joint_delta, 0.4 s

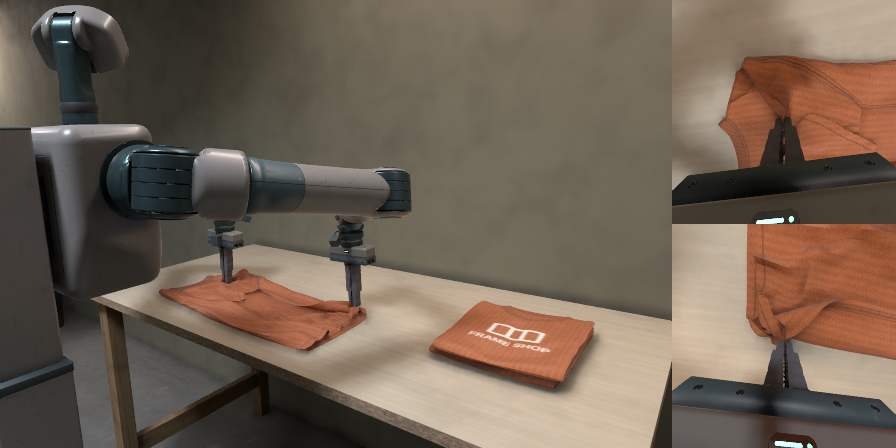R joints 83 26 -101 81 -96 77 -122, 679 -150 22, 0 -4 -100, 3 100 -4, 3. L joints 86 49 -106 98 83 -73 -129, 606 323 26, 0 3 -100, 0 -100 -3, 4. Torso joints 712. Base. Camera -355 -938 503, 76 62 -19, 63 -78 -3

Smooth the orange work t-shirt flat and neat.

R514514513520515514572502 L516507516492526485476497 B500500500
